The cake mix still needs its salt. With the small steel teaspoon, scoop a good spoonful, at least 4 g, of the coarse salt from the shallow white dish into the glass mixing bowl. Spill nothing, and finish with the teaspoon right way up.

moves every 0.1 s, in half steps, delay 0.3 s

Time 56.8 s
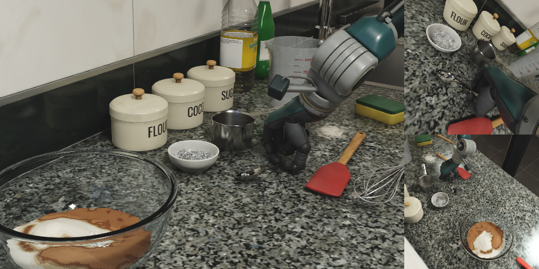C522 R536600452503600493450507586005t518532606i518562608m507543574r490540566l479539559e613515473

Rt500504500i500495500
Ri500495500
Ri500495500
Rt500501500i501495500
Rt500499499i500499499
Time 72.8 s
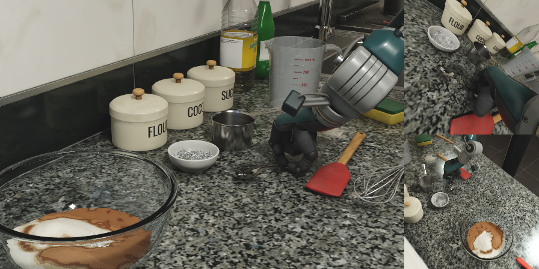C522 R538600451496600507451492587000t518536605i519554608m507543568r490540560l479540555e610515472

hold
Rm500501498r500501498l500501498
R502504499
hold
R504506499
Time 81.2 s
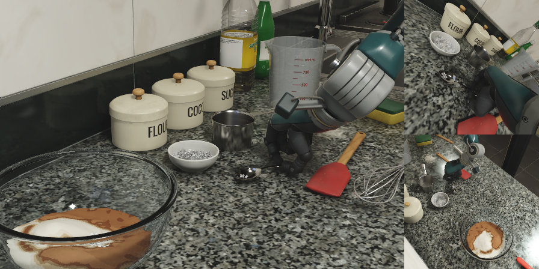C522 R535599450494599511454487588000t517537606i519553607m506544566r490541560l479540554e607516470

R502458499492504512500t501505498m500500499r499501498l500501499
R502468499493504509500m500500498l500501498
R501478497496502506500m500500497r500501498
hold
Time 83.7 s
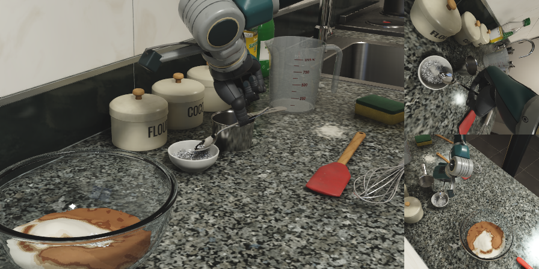C522 R519580451543590497499504600000t517537606i519553608m506545563r490543556l478541551e579510448

R497504499502500478500
R499510498
R496512500t500505497i500496498
R485510501501500508500m500501499r500501499
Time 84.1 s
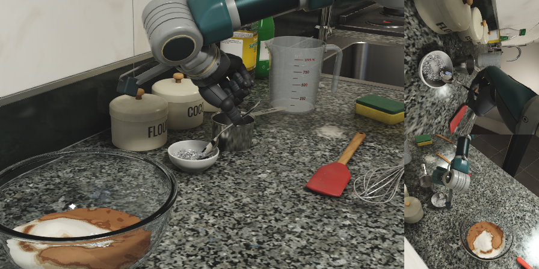C522 R518579450564577497500503600000t518537606i520553608m506545564r490543557l478541551e569515433

R480508497501498515500
R482510498499498520500t501503498i501497499
R488512502498500524500m500499501r500499501l500500501
R498512505498500529500
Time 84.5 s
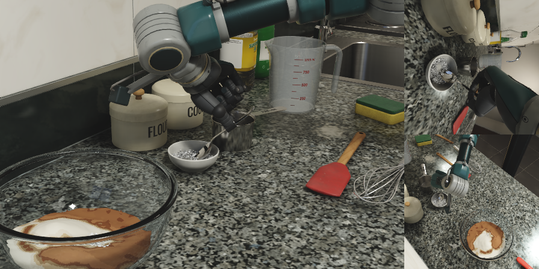C522 R515582451562578497500503600000t518537606i519553608m506545564r490543557l479541552e566519426

R506512504499500530500
R510514503499500530500e532484558
R509514501499500530500e530482551
R508512499498502529500e532488546
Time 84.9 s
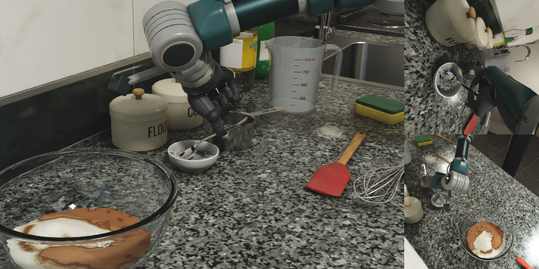C522 R512585451547588497498504600000t518537606i520553608m506544565r490542558l478541552e569517433

R508512499496502529500m500500501r500500501l501499501
R508512499497500531500
R509512501497500533500
R511512500497500533500t500505498i500497498m500500499r500500499l500500499
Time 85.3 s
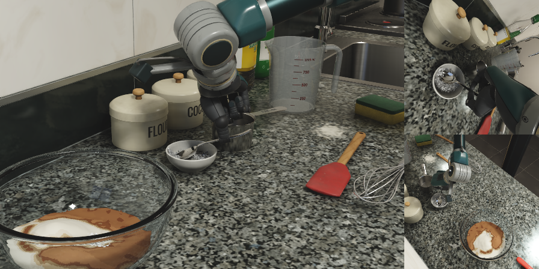C522 R512589452526597496498504600000t518537606i520553608m506544565r490542558l478541553e577513445

R512510498498500535500
R514506497498500535500i500496497m500501498r500501498l500501498
R516502498496498536500
R517496500497498537500
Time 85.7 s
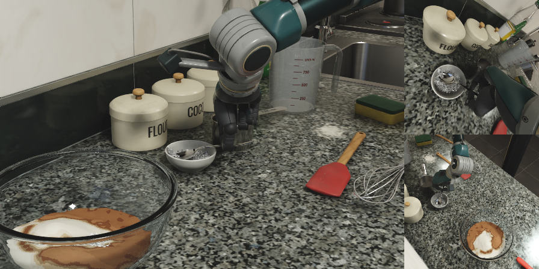C522 R512592452501600495497505600000t518537606i519553608m506544565r490542558l479540553e585513455

R515492499497498533500
R510492498498498524500
R506494498499500515500
R504496499
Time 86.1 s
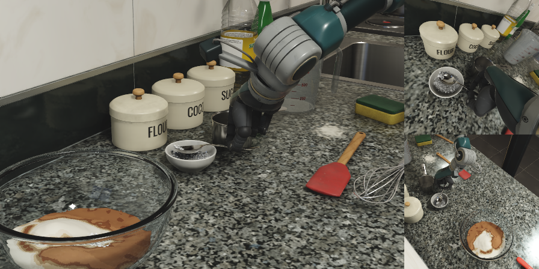C522 R514592453474596493494506600000t518537606i519553608m506545564r490543557l478541551e596514464

hold
hold
hold
hold
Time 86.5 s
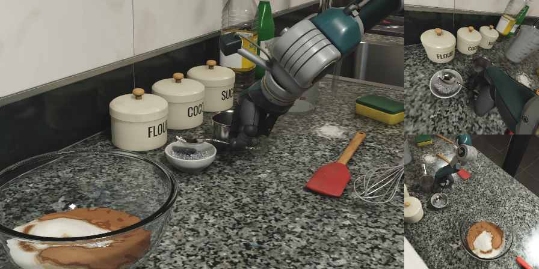C522 R514591453465593492493506600000t518537606i519553608m506545564r490543557l478541551e601515467

R502498499501500504500
R502498499505498507500
R501498497506498511500
R500498496510496515500
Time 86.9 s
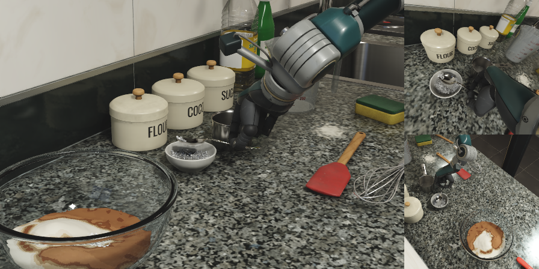C522 R514591453465593493493505600000t518537606i519553608m506545564r490543557l478541551e601515467

R498494494511492519500
R495486493510488520500
R491478488508482516500
R489472483506476515500
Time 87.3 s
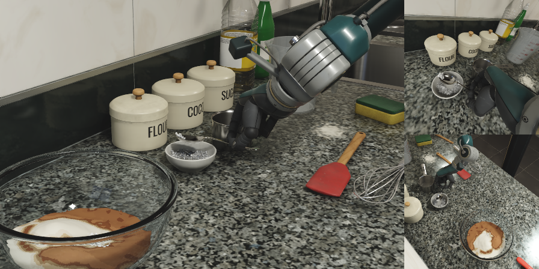C522 R513591453457590497490498600000t518537606i519553608m506545564r490543557l478541551e602515467

R482464475502470510500
R477462466501468504500
R471462455501466502500
R468464450500464500500e496488500
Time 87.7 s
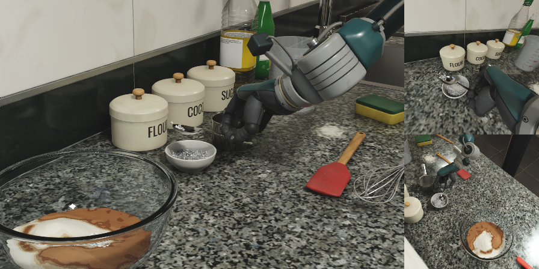C522 R510586450447584494476492597000t518537606i519553608m506545564r490543557l478541551e605516469

R467468446501464497500e487488494
R465470440503464497500
R465474440506464493500
R463476441506466493500
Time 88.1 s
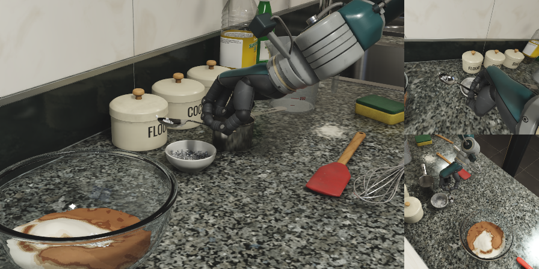C522 R503578440450585481452491587000t518537606i519553608m506545564r490543557l478541551e606514470

R463480441508468493500
R466484442510468492500e459480470
R466486444512468491500
R465484447514470491500
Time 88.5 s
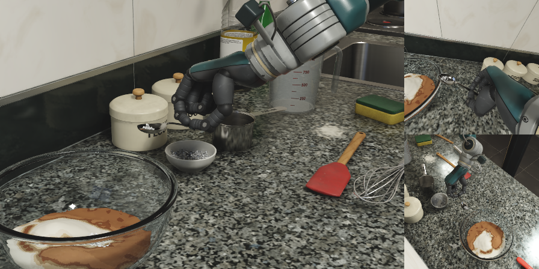C522 R495573427461588473430491571000t518537606i519553608m506545564r490543557l478541551e600512467

R471486451517474489500
R476486458519478489500
R479486467523484487500
R483484472527488486500
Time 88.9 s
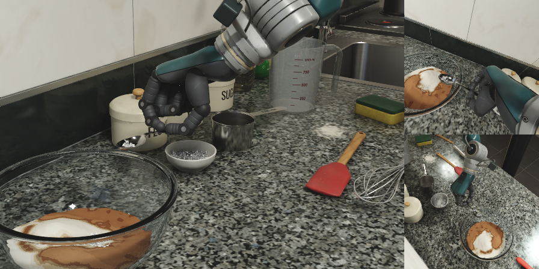C522 R487571415474593474415491552000t518537606i519553608m506545564r490543557l478541551e591508460

R489484476530492484500
R490484480533496486500
R491484482533498486500
R493486481533498486500e462478437
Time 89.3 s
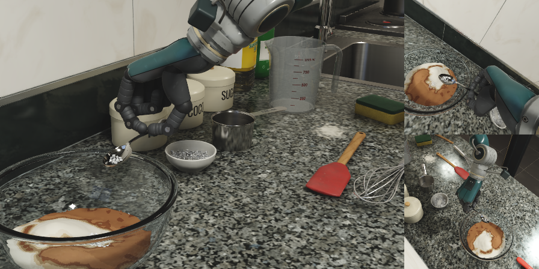C522 R483568408487599489409492540000t518537606i519553608m506545564r490543557l478541551e582504451

R493486481533498486500
R493484481533498486500
R496488482533500486500
R496488482533500486500
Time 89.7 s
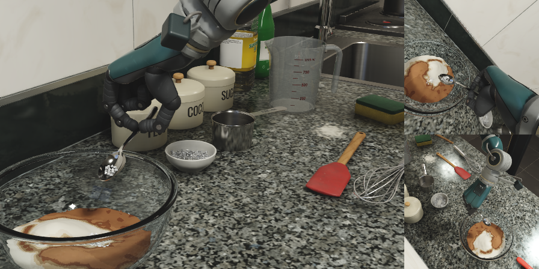C522 R481566405499599514407494536000t518537606i519553608m506545564r490543557l478541551e573499438

R496488482533500486500
R495488481534500487500
R493488481534500487500e475524428
R494488483533500486500
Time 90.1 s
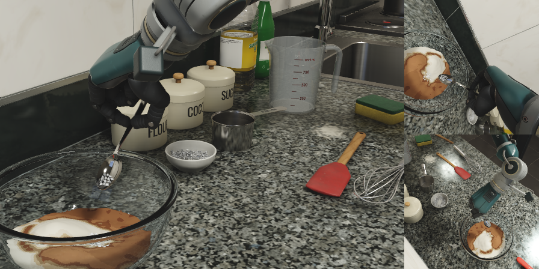C522 R480563403510592537406496534000t518537606i519553608m506545564r490543557l478541551e567497424

R496490484533500486500
R496488482533500486500
R496490482533500486500e492542422
R498490484532498488500e492544428
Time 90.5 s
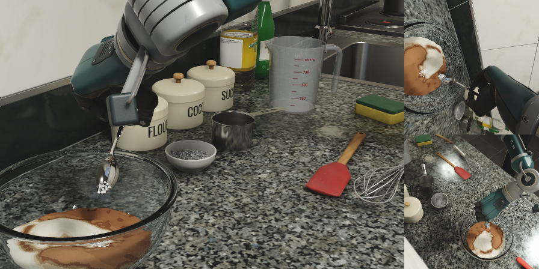C522 R478560400520579559406498534000t518537606i519553608m506545564r490543557l478541551e562500409

R500492487526498490500e496542437
R500492489522500492500e502544442
R502494493515500494500
R502496495509500497500
